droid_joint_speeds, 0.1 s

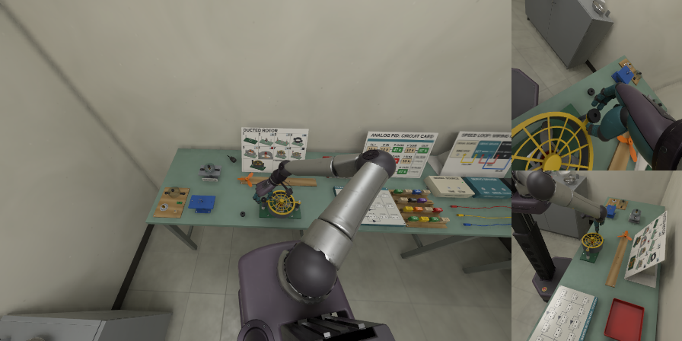R joints 52 79 52 100 -34 41 -92, 445 21 118, 0 -1 -100, -15 99 -1, 35, tips 15 22 124, 24 72 126, 6 71 126, -10 40 63, -22 40 57. Torso joints 882. Base. Head -10 52. Camera 17 139 941, 61 -11 -79, -17 -99 0

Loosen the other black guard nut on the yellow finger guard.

[-0.41, -0.62, -0.77, 0.75, 0.69, -2.10, 1.38, 0.64, 0.000, 0.000, 0.000, 0.000, 0.000, 0.000, 0.000, 0.000, 0.000, 0.000, -0.001, 0.011, 0.000, 0.000, 0.000, 0.000, 0.000, 0.000, 0.00, 0.00, 0.00]
